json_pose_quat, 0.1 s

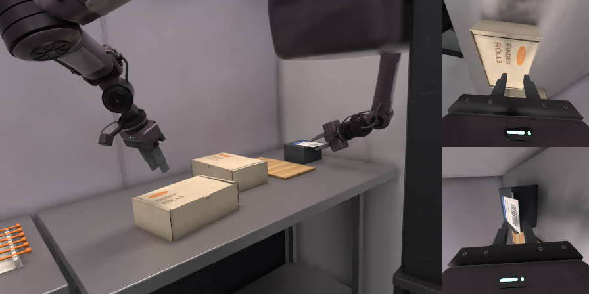R 472 -620 85, 90 -12 -42, -42 6 -91, 30. L 505 109 159, 3 -42 -91, 100 6 0, 36. Base. Camera -213 564 367, 71 -67 -20, -70 -71 -7
{"right": {"position": [0.472, -0.620, 0.085], "rotation": [0.354, -0.555, 0.635, -0.404], "gripper": 0.030}, "left": {"position": [0.505, 0.109, 0.159], "rotation": [0.157, 0.670, 0.710, -0.148], "gripper": 0.036}, "base": [0.000, 0.000, 0.000]}

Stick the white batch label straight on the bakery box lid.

{"right": {"position": [0.472, -0.620, 0.086], "gripper": 0.001}, "left": {"position": [0.504, 0.110, 0.159]}}
